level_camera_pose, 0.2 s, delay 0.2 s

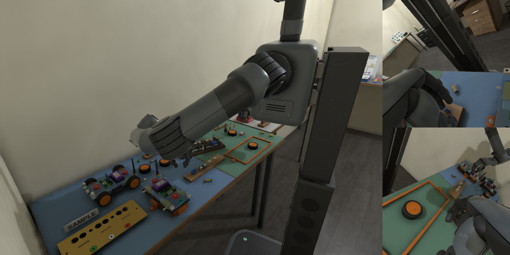R 316 511 1168, 0 100 -1, -59 -1 -80, 31, tips 17 14 109, 27 79 110, 6 44 75, -13 40 67. L -66 525 753, 4 100 1, -99 4 -10, 22, tips 17 -28 123, 25 -66 125, 6 -66 124, -13 -40 67. Base. Camera 632, -1 42 91, 100 4 0
R579628542500600499441499420031t500500500i500500500m500500500r500500500 L484631438504600501401504490022t500500500i500500500m500500500r500500500 B500500500

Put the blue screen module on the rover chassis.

Ri500500501 L489633443505600499402506520022r500499500
